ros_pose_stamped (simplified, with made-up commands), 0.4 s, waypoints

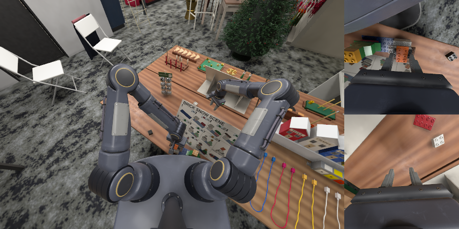R 562 -319 113, 0 0 -100, 93 38 0, 42. L 267 -28 110, 0 0 -100, 44 90 0, 43. Base. Head 0 58. Camera 42 -2 835, 53 0 -85, 0 -100 0
right_pose: {position: {x: 0.5622, y: -0.3194, z: 0.1126}, orientation: {x: 0.559, y: 0.829, z: 0.000, w: 0.001}}
right_gripper: {position: 0.0422}
left_pose: {position: {x: 0.2674, y: -0.0278, z: 0.1099}, orientation: {x: -0.224, y: -0.975, z: 0.001, w: 0.001}}
left_gripper: {position: 0.0425}
base: {forward: 0.0000, left: 0.0000, turn_left: 0.000}
head: {pan: -0.001, tilt: 1.013}

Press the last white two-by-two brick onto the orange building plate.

right_pose: {position: {x: 0.5652, y: -0.3164, z: 0.1205}, orientation: {x: 0.548, y: 0.837, z: 0.000, w: 0.000}}
right_gripper: {position: 0.0462}
left_pose: {position: {x: 0.2684, y: -0.0267, z: 0.1238}, orientation: {x: -0.224, y: -0.975, z: -0.001, w: 0.000}}
base: {forward: -0.0004, left: -0.0001, turn_left: 0.000}
head: {pan: 0.000, tilt: 1.011}
